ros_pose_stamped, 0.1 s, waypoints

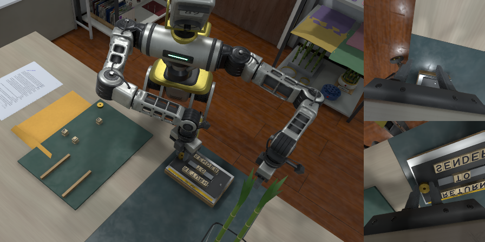R 369 109 61, 0 0 -100, 49 87 0, 24. L 420 399 121, 0 0 -100, 91 -41 1, 60. Base. Camera 1051 139 1075, -64 -5 -77, -23 97 13
right_pose: {position: {x: 0.3689, y: 0.1093, z: 0.0614}, orientation: {x: 0.252, y: 0.968, z: 0.000, w: 0.001}}
right_gripper: {position: 0.0244}
left_pose: {position: {x: 0.4196, y: 0.3993, z: 0.1210}, orientation: {x: 0.839, y: 0.544, z: 0.001, w: 0.002}}
left_gripper: {position: 0.0602}
base: {forward: 0.0000, left: 0.0000, turn_left: 0.000}

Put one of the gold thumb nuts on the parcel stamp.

right_pose: {position: {x: 0.3689, y: 0.1088, z: 0.0616}, orientation: {x: 0.580, y: 0.815, z: 0.000, w: 0.001}}
right_gripper: {position: 0.0203}
left_pose: {position: {x: 0.4194, y: 0.3984, z: 0.1212}, orientation: {x: 0.836, y: 0.549, z: 0.000, w: -0.002}}
